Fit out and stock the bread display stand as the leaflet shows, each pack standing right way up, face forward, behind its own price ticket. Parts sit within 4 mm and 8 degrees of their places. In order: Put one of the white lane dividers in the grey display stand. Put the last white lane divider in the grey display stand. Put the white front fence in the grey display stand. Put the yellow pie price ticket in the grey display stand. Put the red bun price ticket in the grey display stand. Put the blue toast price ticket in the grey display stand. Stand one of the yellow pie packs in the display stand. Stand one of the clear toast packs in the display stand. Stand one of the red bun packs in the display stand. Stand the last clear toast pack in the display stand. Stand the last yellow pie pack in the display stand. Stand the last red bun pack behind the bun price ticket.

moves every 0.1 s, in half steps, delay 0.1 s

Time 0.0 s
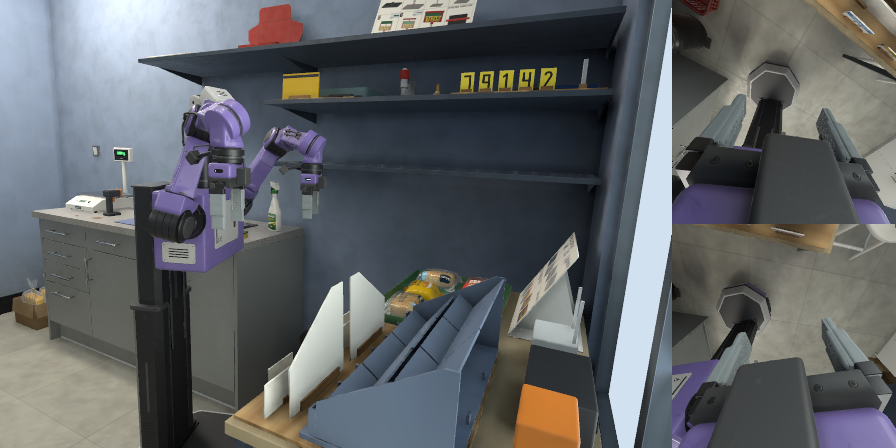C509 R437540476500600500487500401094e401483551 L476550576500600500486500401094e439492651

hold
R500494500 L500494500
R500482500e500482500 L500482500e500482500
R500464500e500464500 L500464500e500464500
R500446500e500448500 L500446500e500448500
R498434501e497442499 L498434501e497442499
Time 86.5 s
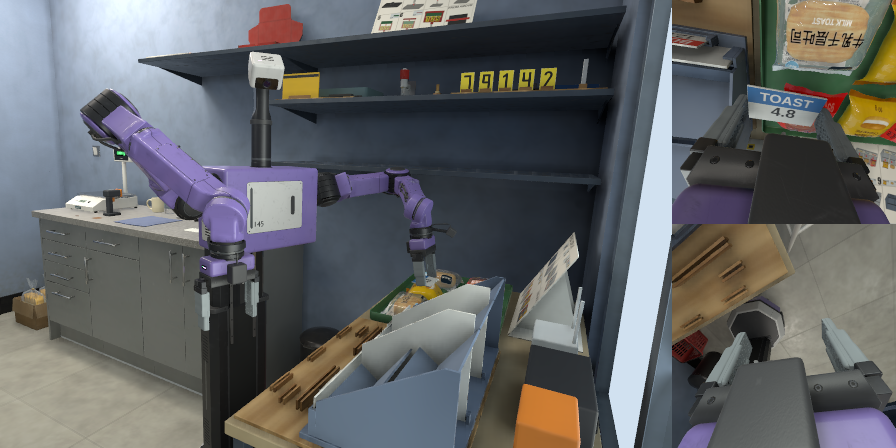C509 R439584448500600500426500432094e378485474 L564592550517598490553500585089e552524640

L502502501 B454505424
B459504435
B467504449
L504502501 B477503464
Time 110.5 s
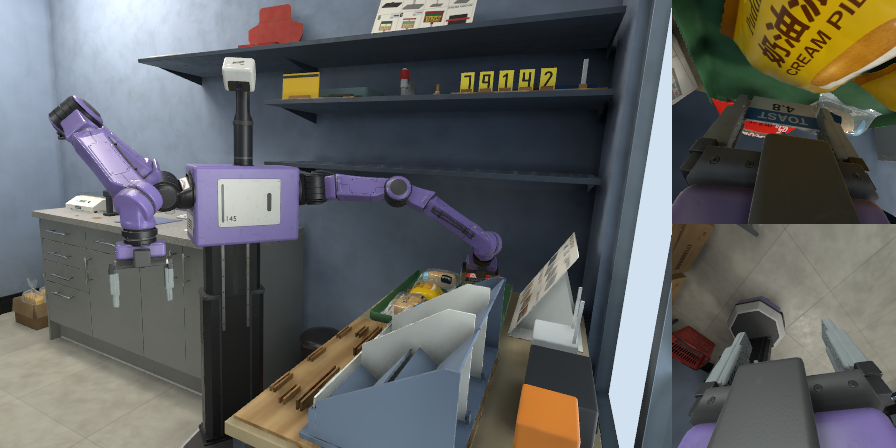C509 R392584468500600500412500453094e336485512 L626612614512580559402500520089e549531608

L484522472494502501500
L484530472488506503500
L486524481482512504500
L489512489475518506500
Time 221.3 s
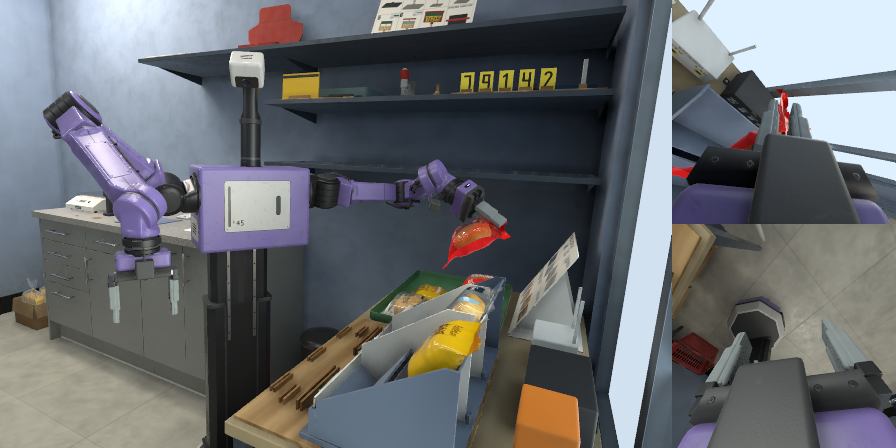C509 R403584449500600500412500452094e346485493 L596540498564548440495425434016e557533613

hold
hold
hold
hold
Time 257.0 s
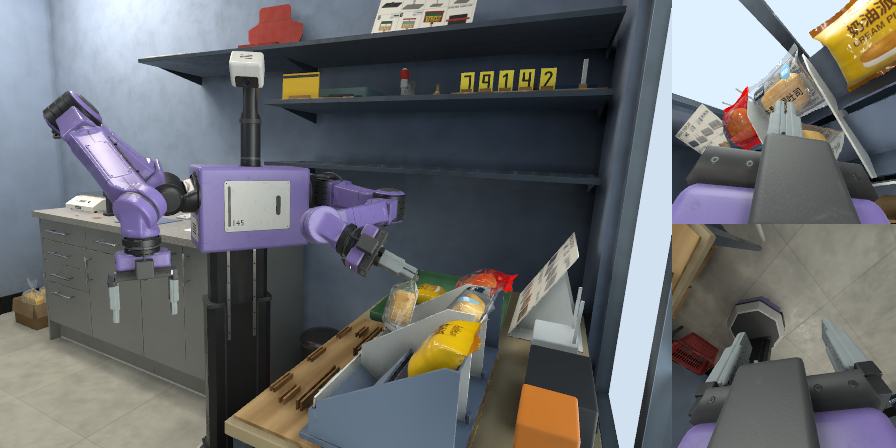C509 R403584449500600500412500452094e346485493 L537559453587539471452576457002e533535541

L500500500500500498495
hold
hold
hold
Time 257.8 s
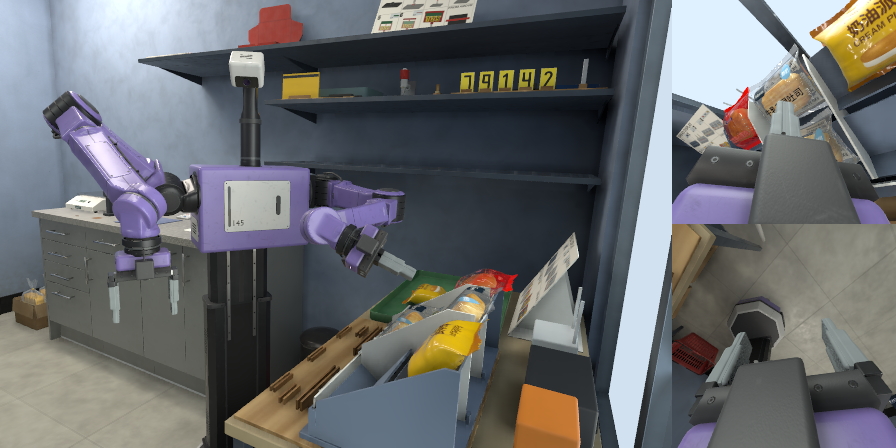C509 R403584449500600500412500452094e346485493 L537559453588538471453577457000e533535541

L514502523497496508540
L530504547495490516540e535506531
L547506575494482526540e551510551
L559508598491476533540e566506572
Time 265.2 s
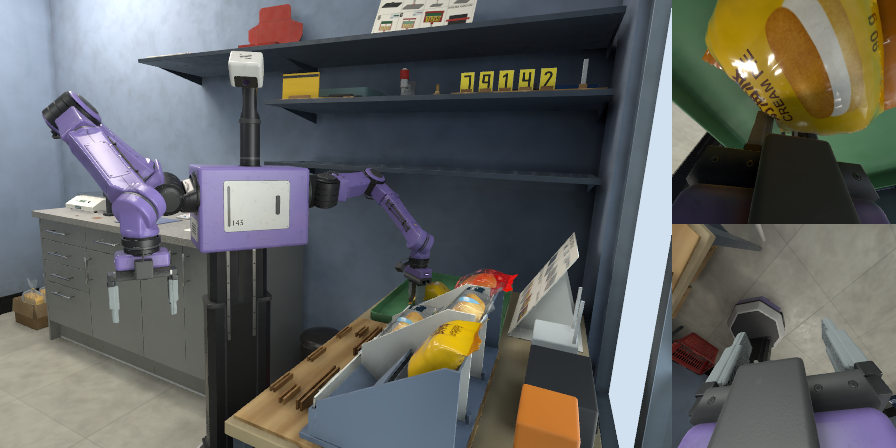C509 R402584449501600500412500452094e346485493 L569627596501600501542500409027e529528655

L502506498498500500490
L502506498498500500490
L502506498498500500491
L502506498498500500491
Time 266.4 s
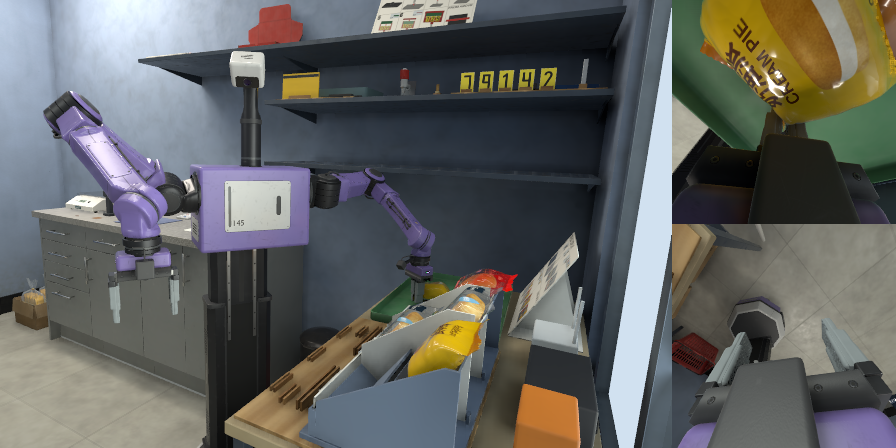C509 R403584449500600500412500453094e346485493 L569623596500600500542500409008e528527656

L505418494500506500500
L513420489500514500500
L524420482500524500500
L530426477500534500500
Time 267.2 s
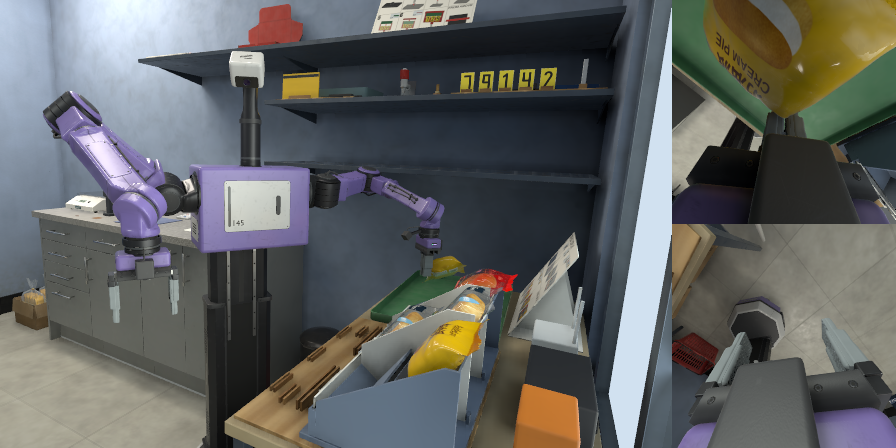C509 R403584449500600500412500452094e346485493 L575599591500600499519499402007e526525657

L543450466502546498500
L541450468500546498500
L541450468500546500500
L535456471500540500500
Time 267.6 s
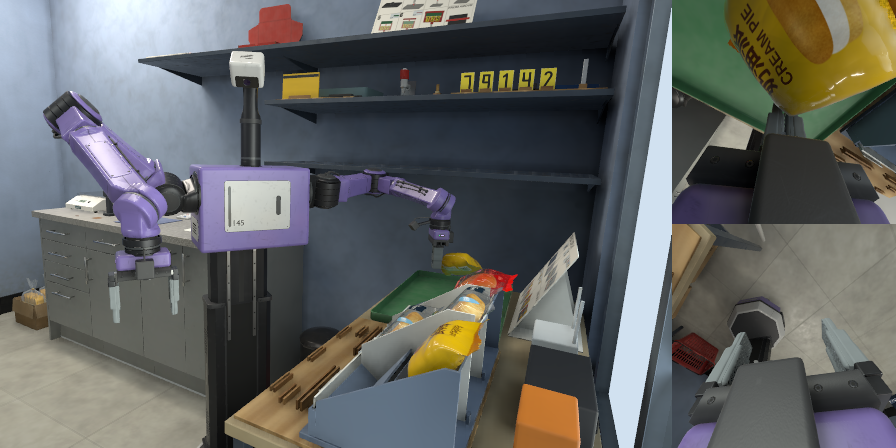C509 R403584449500600500412500452094e346485493 L582590585501600500493500400006e532526653

L530464477500532500500
L520476484500522498500
L511486493
hold
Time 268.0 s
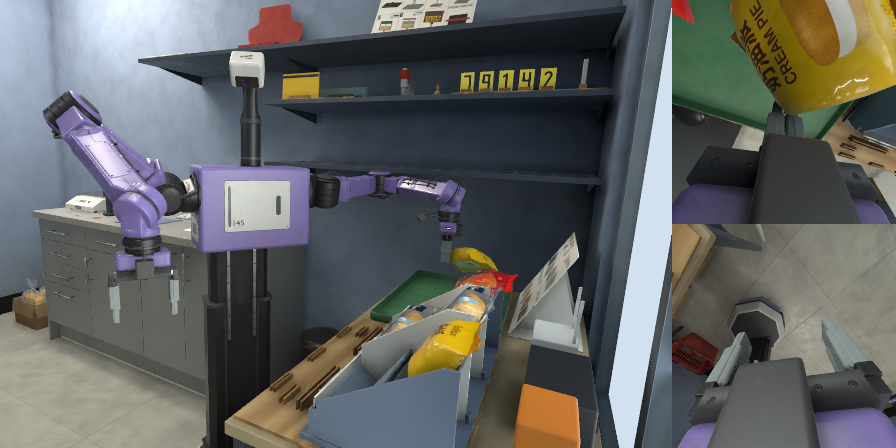C509 R403584449500600500412500452094e346485493 L587584581500600500473500404006e537527649

hold
hold
hold
hold
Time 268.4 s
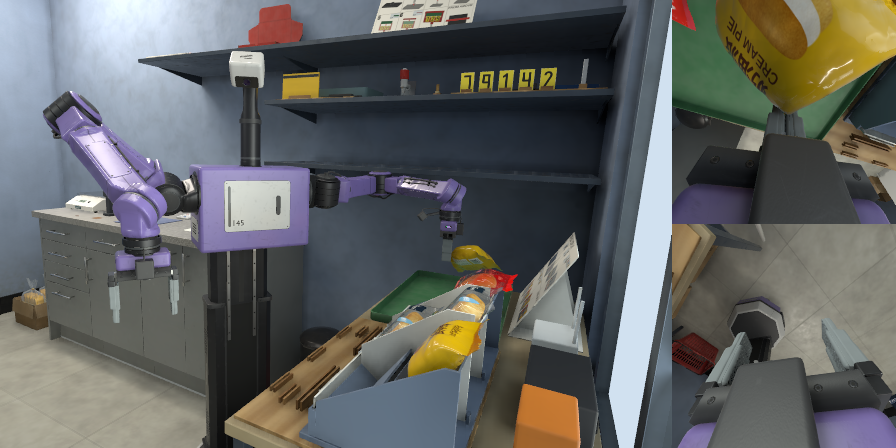C509 R403584449500600500412500452094e346485493 L588583581501600500471500404006e537527648

hold
hold
hold
hold
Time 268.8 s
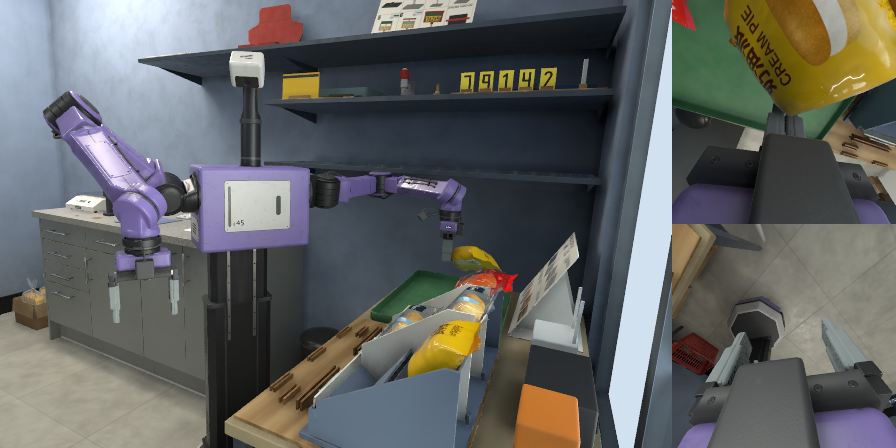C509 R403584449500600500412500452094e346485493 L588583581501600500471500404006e537527648

hold
hold
hold
hold
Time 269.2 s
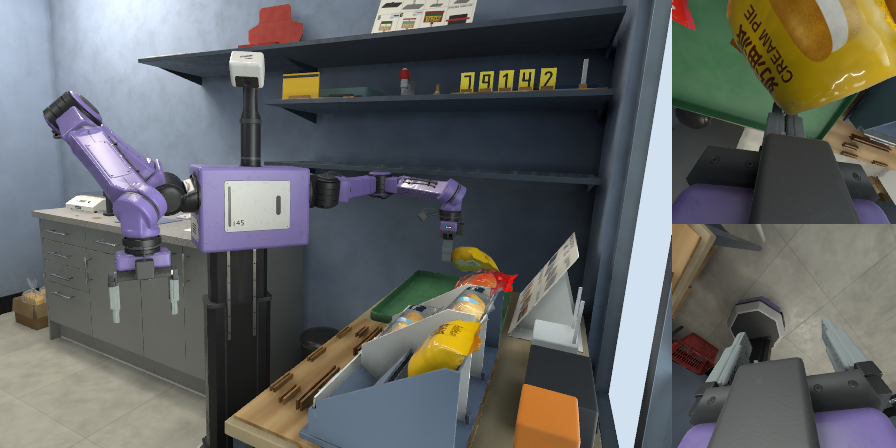C509 R403584449500600500412500452094e346485493 L588583581501600500471500404006e537527648

hold
hold
hold
hold
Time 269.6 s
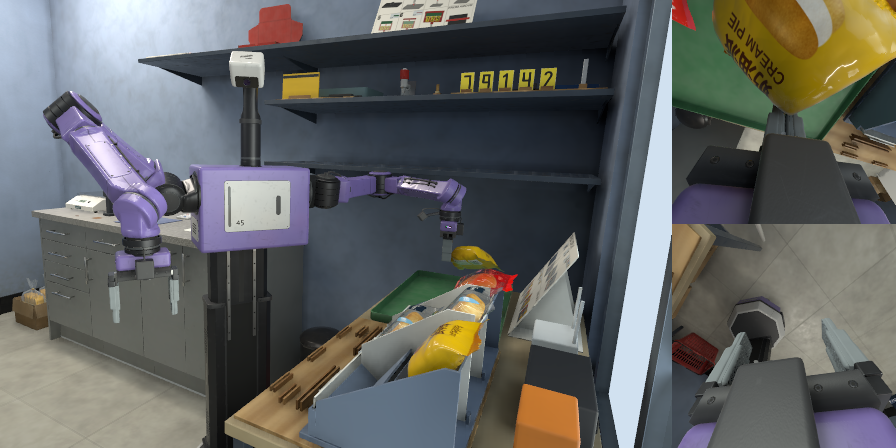C509 R403584449500600500412500452094e346485493 L588583581501600500471500404006e537527648

hold
L500498500500500500490
hold
hold
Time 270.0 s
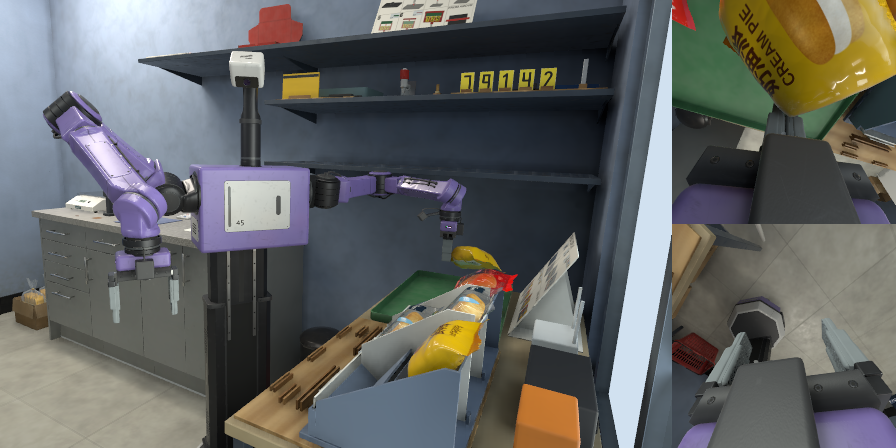C509 R403584449500600500412500452094e346485493 L588583581501600500471500404004e537527648

hold
hold
hold
hold
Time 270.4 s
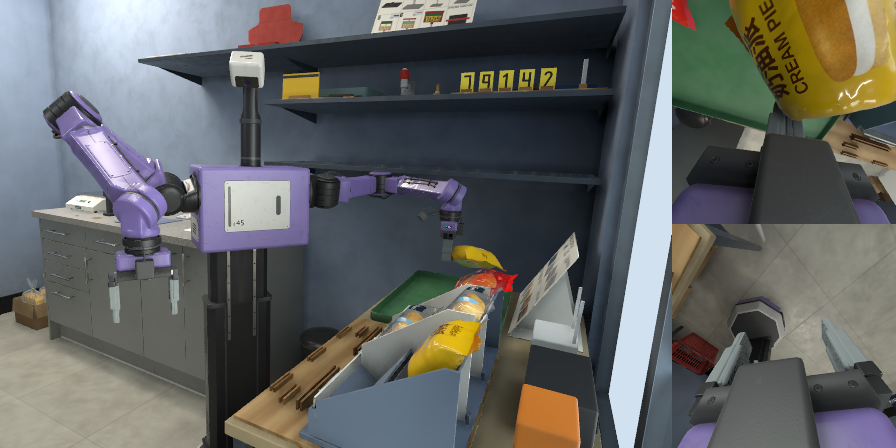C509 R403584449500600500412500452094e346485493 L588583581500600500471500404004e537527648

hold
hold
hold
hold
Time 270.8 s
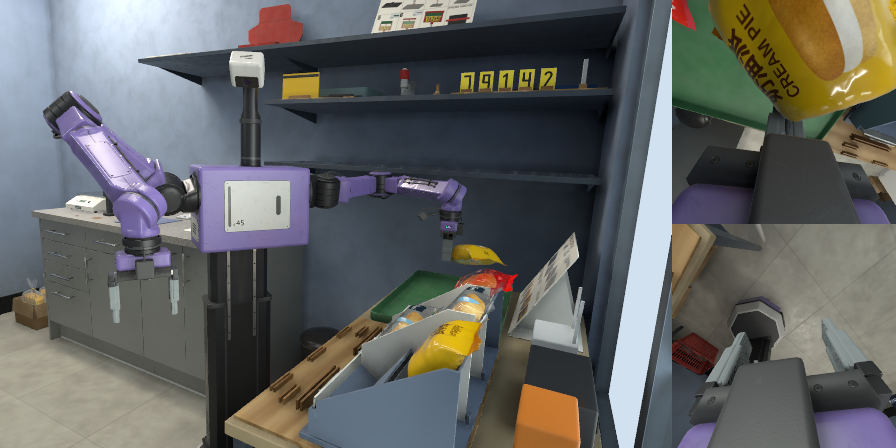C509 R403584449500600500412500452094e346485493 L588583581500600500471500404005e537527648

hold
hold
hold
hold
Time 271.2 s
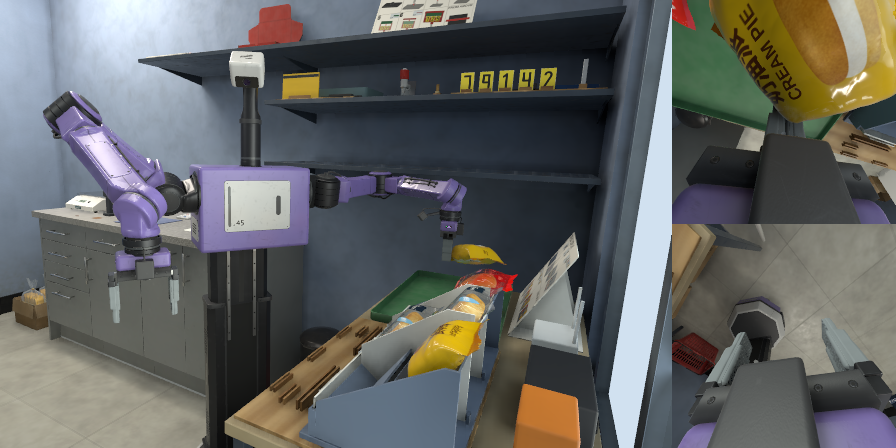C509 R403584449500600500412500452094e346485493 L588583581500600500471500404005e537527648

hold
hold
hold
hold
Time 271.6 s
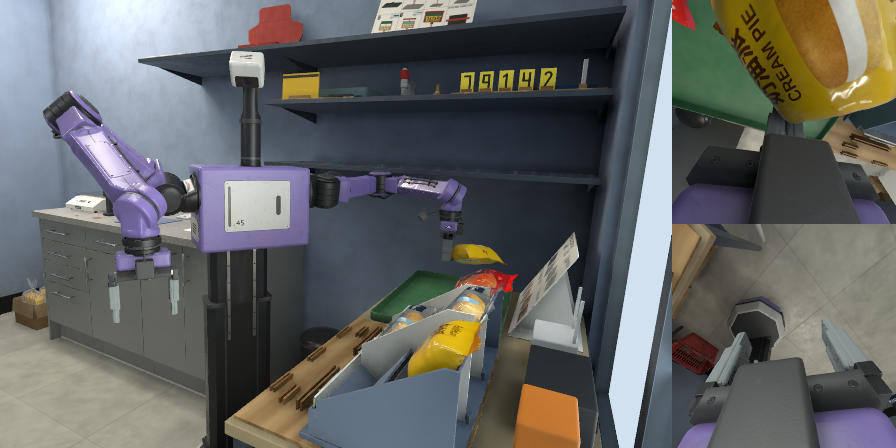C509 R403584449500600500412500452094e346485493 L588583581500600500471500404005e537527648

hold
hold
hold
hold
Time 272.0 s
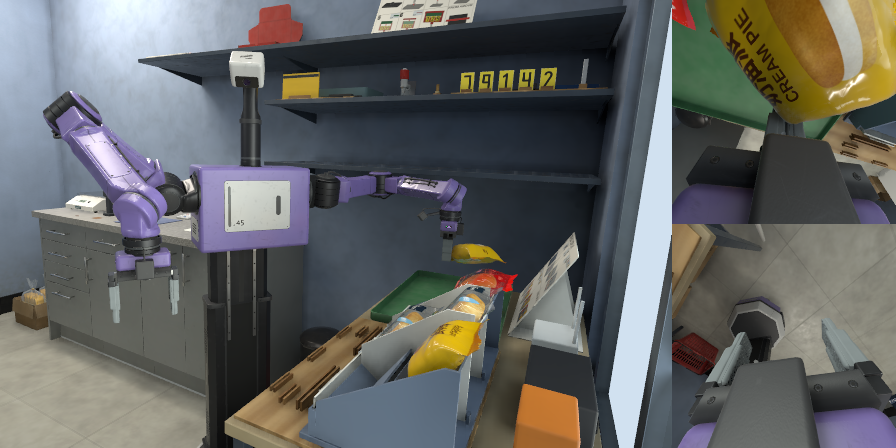C509 R403584449500600500412500452094e346485493 L588583581500600500471500404005e537527648

hold
L498486478500510498500
L496472453500520498500
L493454423500532500500
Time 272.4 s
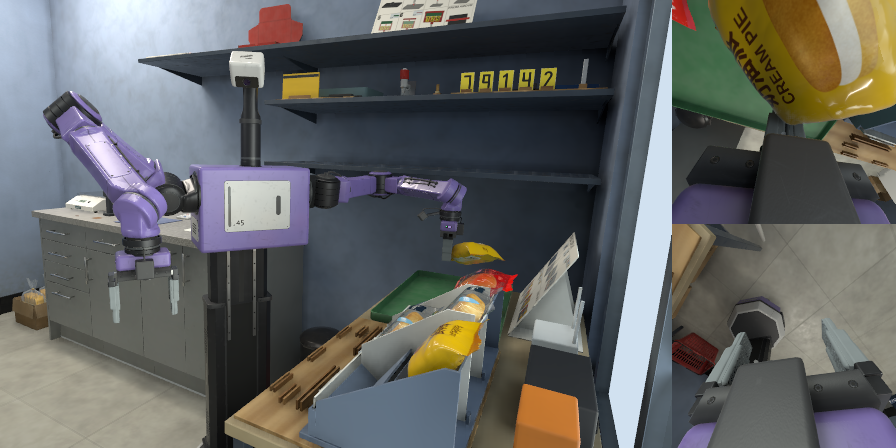C509 R403584449500600500412500452094e346485493 L588583580501600500470500405005e537527648

L491442405500540500500
L490436393500546500500
L488432388500548498500
L486434388500548498500
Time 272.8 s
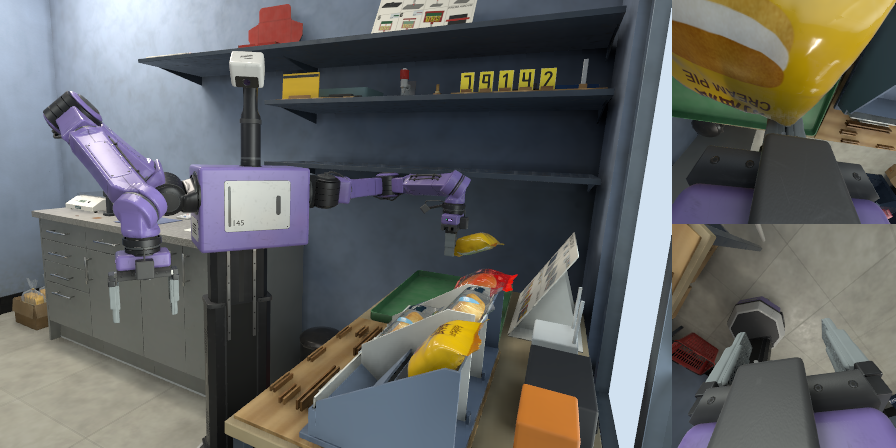C509 R403584449500600500412500452094e346485493 L587575567500600500451500413005e545528639

L484438388500548496500
L480446392501548492500
L476452393501548488500
L471460399501548486500
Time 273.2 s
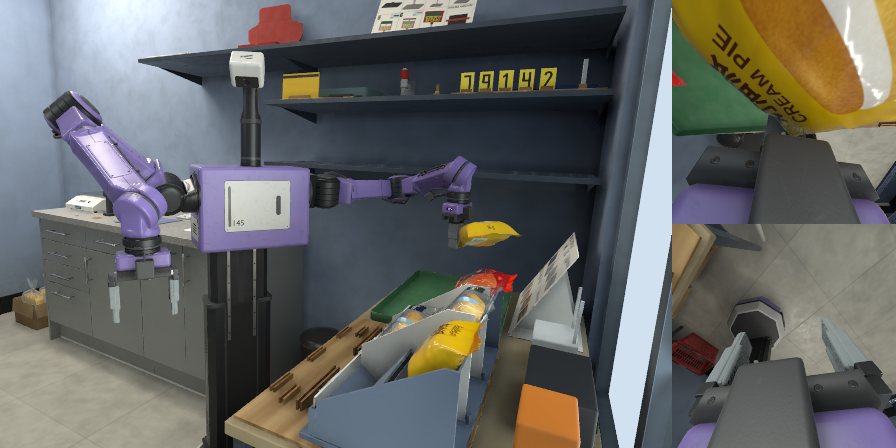C509 R403584449500600500412500452094e346485493 L584565548502600500430501429005e553530624

L467466402500548484500
L465474406500546482500
L462480408500544480500
L460484410500544478500
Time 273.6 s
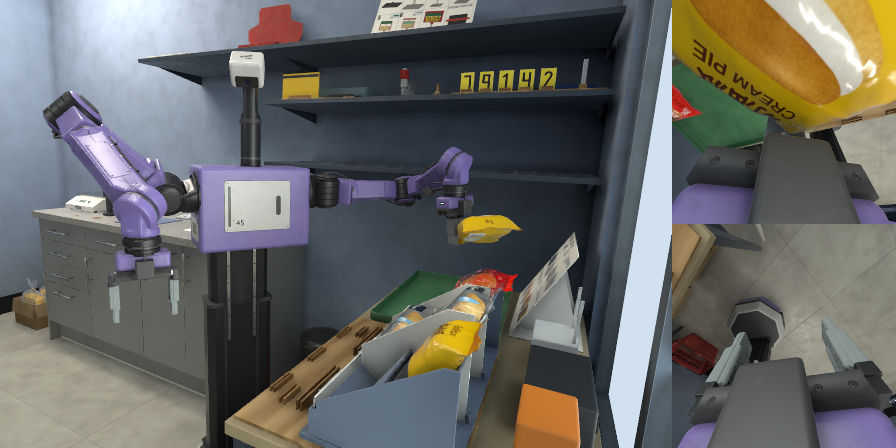C509 R403584449500600500412500452094e346485493 L579559532510600499414508450005e557530611

L460486410500544476500
L458486412498544476500e505508430
L458486412498544476500e503510428
L458486412498544478500e501512428
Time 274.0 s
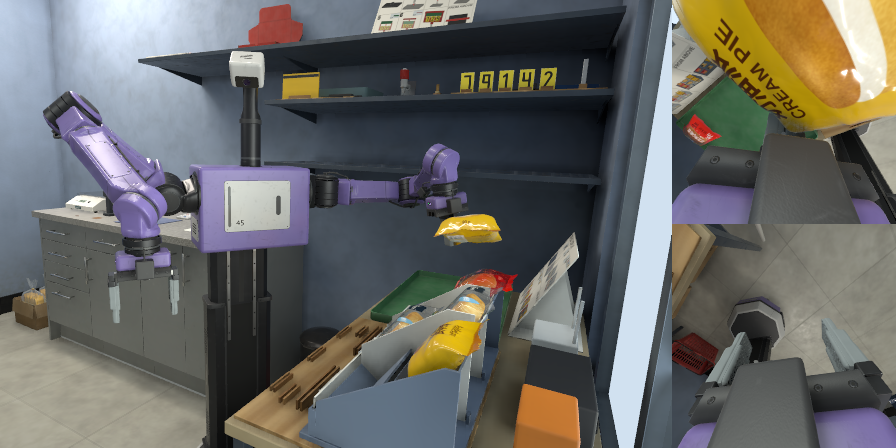C509 R403584449500600500412500452094e346485493 L573556517522597496406520473005e559530599

L458486410500544478500e497508425
L458488410500544478500e493508425
Re500502500 L456488410498544478500e489512427
L456486410498544478500e486512430
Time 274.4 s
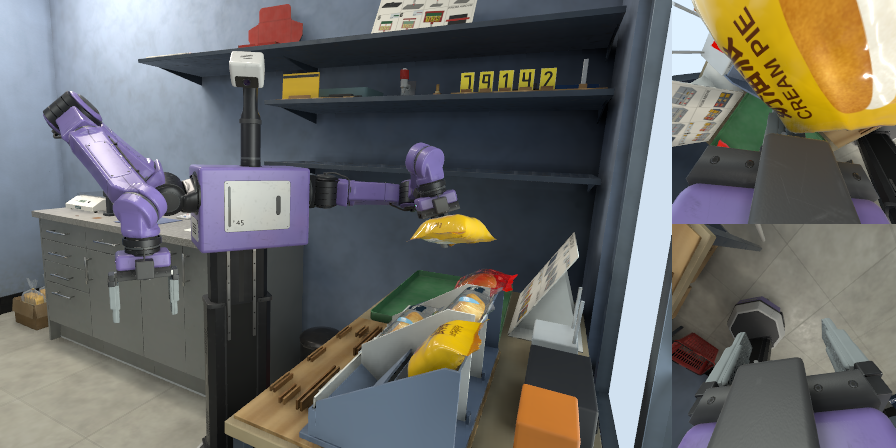C509 R403584449500600500412500452094e346485493 L566554503532594489405532497005e558532587

L456484410498544478500e482516430
L456484410498544476500e479518428
L456484410498542476500
L456486410498542476500
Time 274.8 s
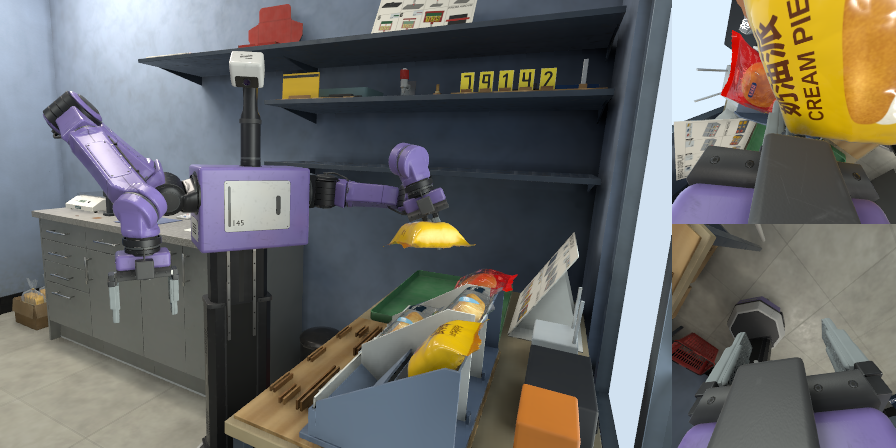C509 R403584449500600500412500453094e346485493 L559552488540589480412544520005e555534575

L456486410500544478500
L454488411500544476500e470518439
L454490411500544476500e467518441
L454494413500542474500e465518442
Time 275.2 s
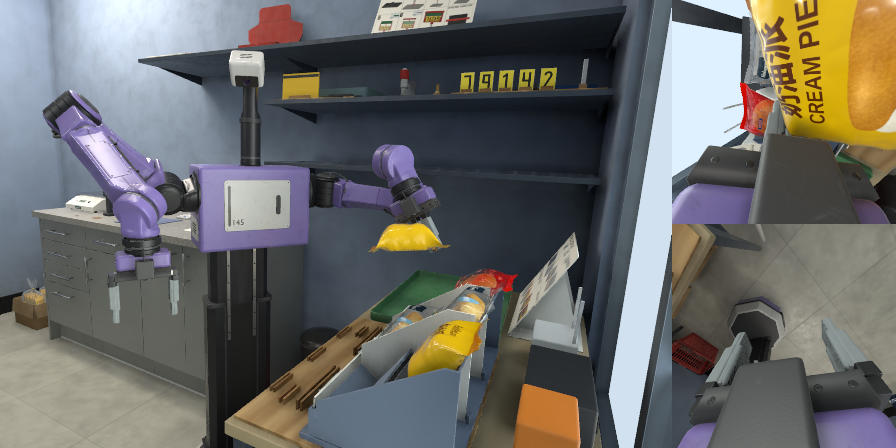C509 R403584449500600500412500453094e346485493 L552550473545584470426554540005e551536563

L456498415501540472500e467512449
L453504421499538468500e468514455
L453512425499536466500e468512457
L454518431499532464500e471512465
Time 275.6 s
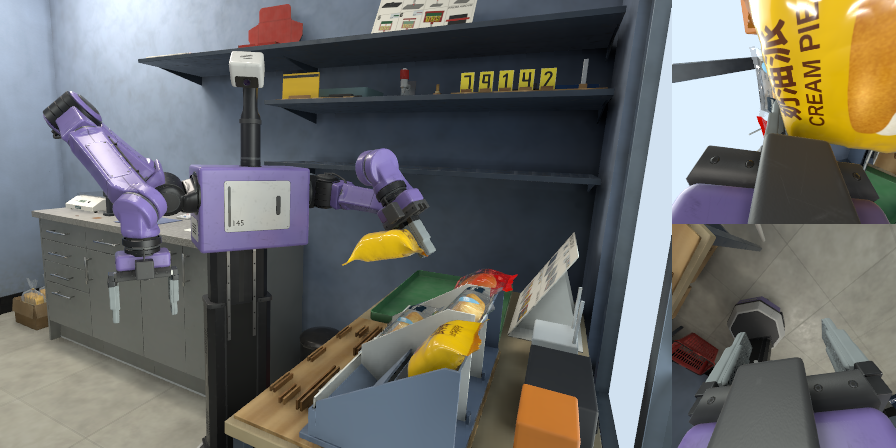C509 R403584449500600500412500452094e346485493 L544550459550577460446564555005e545538554

L454522433502530462500e469510465
L456528438502528460500e471512469
L455532442502528458500e471510469
L455534444502526458500e472512475
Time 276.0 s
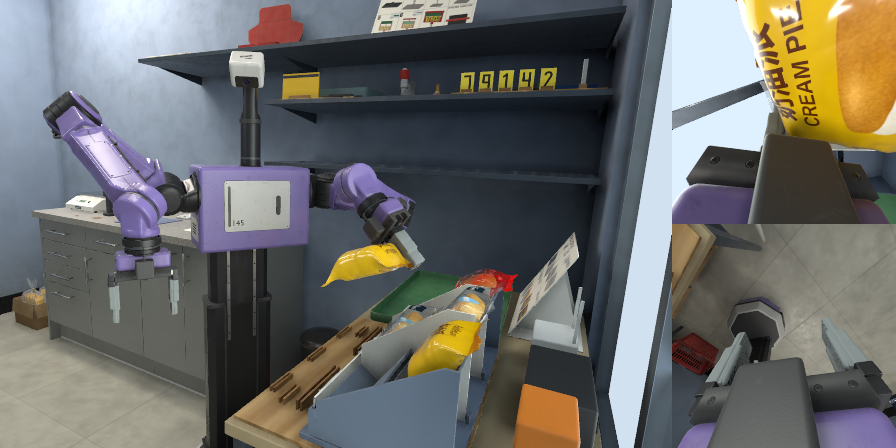C509 R403584449500600500412500452094e346485493 L536553448557566451471572563005e539540548

L457532448500526460500e472508473
L462528454499522466500e476504478
L471522465500516474500e481502484
L482514478500510484500e487502489
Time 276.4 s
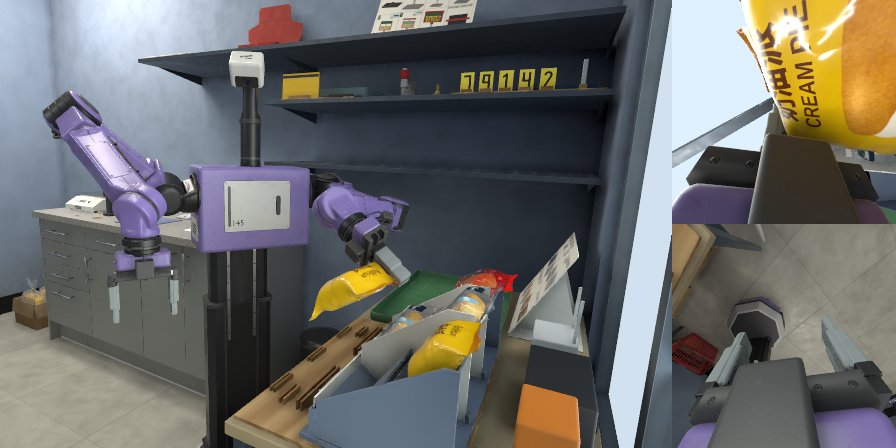C509 R403584449500600500412500452094e346485493 L529558439563552443498575566005e535541543

Le494502495
hold
hold
hold
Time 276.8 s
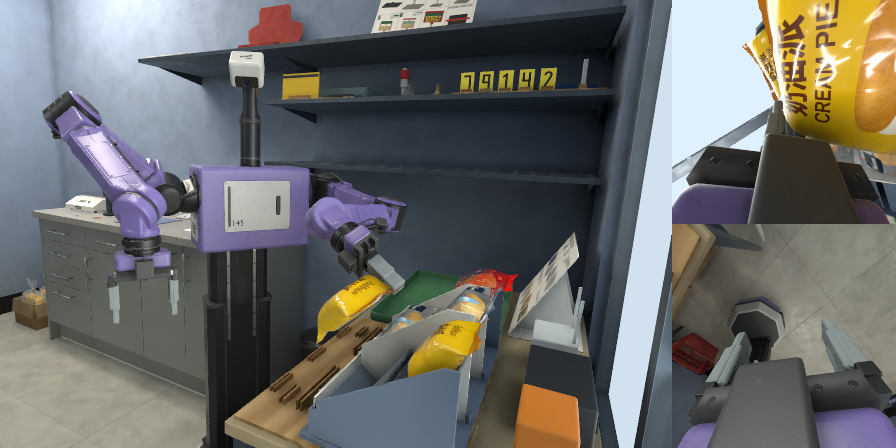C509 R403584449500600500412500452094e346485493 L527560436565547440506575566005e533541542

hold
hold
hold
hold
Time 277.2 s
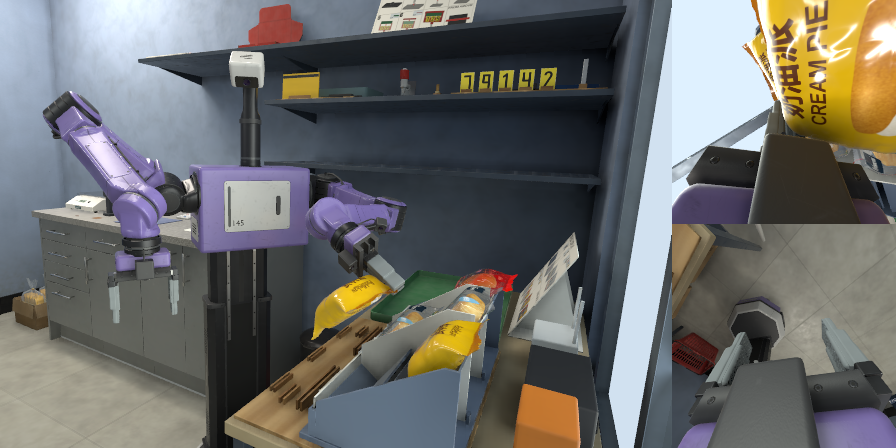C509 R403584449500600500412500452094e346485493 L527560436564547440506575566005e533541542

hold
hold
hold
hold
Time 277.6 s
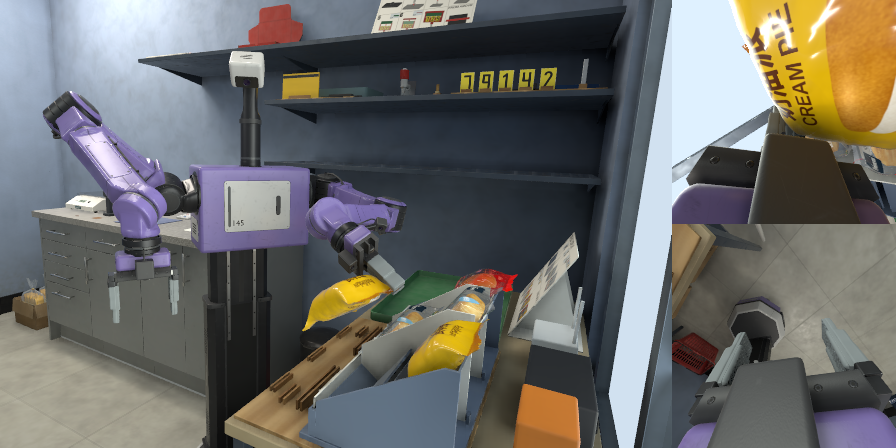C509 R403584449500600500412500452094e346485493 L527560436564547440506575566004e533541542

hold
hold
hold
hold
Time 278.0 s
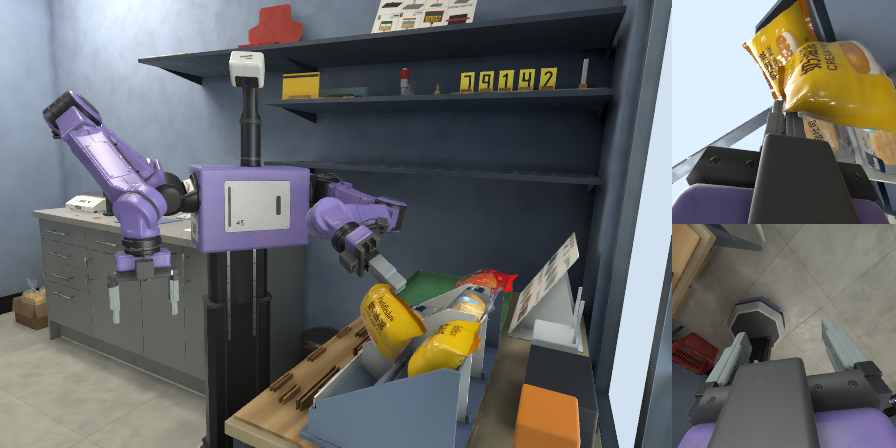C509 R403584449500600500412500452094e346485493 L527560436565548441506575566006e533541542

hold
hold
hold
hold
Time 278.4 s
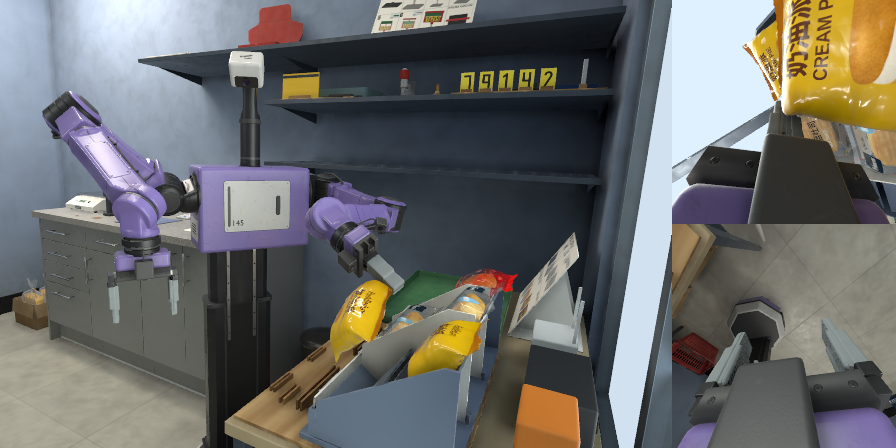C509 R402584449500600500412500452094e346485493 L527560436564548440506575566002e533541542

hold
hold
hold
hold
